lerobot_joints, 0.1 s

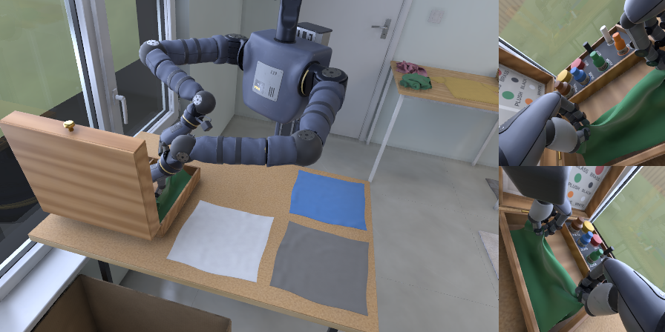R joints 92 18 -102 109 54 -95 117, 509 -36 911, 0 0 -100, 91 -41 0, 0, tips 14 50 120, 19 56 126, 3 57 125, -13 50 122, -28 52 109. L joints 80 27 -86 73 86 -49 -12, 649 55 891, 4 3 -100, -55 83 0, 0, tips 16 -41 123, 22 -57 125, 4 -56 125, -13 -51 122, -27 -53 110. Torso joints 661. Base. Camera 1035 744 1569, -62 -53 -58, -70 71 9
{"right_j1.pos": 91.7, "right_j2.pos": 18.5, "right_j3.pos": -101.9, "right_j4.pos": 108.8, "right_j5.pos": 54.5, "right_j6.pos": -95.3, "right_j7.pos": 116.6, "right_grip.pos": 0, "right_thumb_x.pos": 14.0, "right_thumb_y.pos": 50.1, "right_thumb_z.pos": 120.1, "right_index_x.pos": 18.5, "right_index_y.pos": 55.8, "right_index_z.pos": 125.8, "right_middle_x.pos": 3.0, "right_middle_y.pos": 56.6, "right_middle_z.pos": 125.4, "right_ring_x.pos": -12.7, "right_ring_y.pos": 49.7, "right_ring_z.pos": 121.8, "right_little_x.pos": -27.8, "right_little_y.pos": 52.2, "right_little_z.pos": 109.4, "left_j1.pos": 79.6, "left_j2.pos": 26.8, "left_j3.pos": -86.2, "left_j4.pos": 73.5, "left_j5.pos": 86.1, "left_j6.pos": -49.5, "left_j7.pos": -12.5, "left_grip.pos": 0, "left_thumb_x.pos": 16.5, "left_thumb_y.pos": -41.4, "left_thumb_z.pos": 122.9, "left_index_x.pos": 21.6, "left_index_y.pos": -56.6, "left_index_z.pos": 125.3, "left_middle_x.pos": 4.0, "left_middle_y.pos": -56.0, "left_middle_z.pos": 124.6, "left_ring_x.pos": -12.7, "left_ring_y.pos": -51.3, "left_ring_z.pos": 121.7, "left_little_x.pos": -27.2, "left_little_y.pos": -52.9, "left_little_z.pos": 109.6, "t1.pos": 661.5, "forward.pos": 0.0, "left.pos": 0.0, "turn_left.pos": 0.0}

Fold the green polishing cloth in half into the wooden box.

{"right_j1.pos": 91.1, "right_j2.pos": 19.6, "right_j3.pos": -102.5, "right_j4.pos": 108.6, "right_j5.pos": 53.3, "right_j6.pos": -94.1, "right_j7.pos": 115.9, "right_grip.pos": 0, "right_thumb_x.pos": 18.2, "right_thumb_y.pos": 66.7, "right_thumb_z.pos": 111.4, "right_index_x.pos": 19.4, "right_index_y.pos": 38.6, "right_index_z.pos": 118.6, "right_middle_x.pos": 4.0, "right_middle_y.pos": 49.5, "right_middle_z.pos": 122.1, "right_ring_x.pos": -12.7, "right_ring_y.pos": 49.6, "right_ring_z.pos": 121.8, "right_little_x.pos": -27.7, "right_little_y.pos": 52.9, "right_little_z.pos": 109.4, "left_j1.pos": 79.1, "left_j2.pos": 25.5, "left_j3.pos": -86.2, "left_j4.pos": 71.8, "left_j5.pos": 85.9, "left_j6.pos": -49.1, "left_j7.pos": -12.9, "left_grip.pos": 0, "left_thumb_x.pos": 16.0, "left_thumb_y.pos": -50.3, "left_thumb_z.pos": 119.6, "left_index_x.pos": 20.9, "left_index_y.pos": -48.9, "left_index_z.pos": 122.4, "left_middle_x.pos": 4.3, "left_middle_y.pos": -53.6, "left_middle_z.pos": 123.3, "left_ring_x.pos": -12.7, "left_ring_y.pos": -51.3, "left_ring_z.pos": 121.7, "left_little_x.pos": -27.1, "left_little_y.pos": -52.9, "left_little_z.pos": 109.6, "t1.pos": 661.4, "forward.pos": 0.0, "left.pos": 0.0, "turn_left.pos": 0.0}
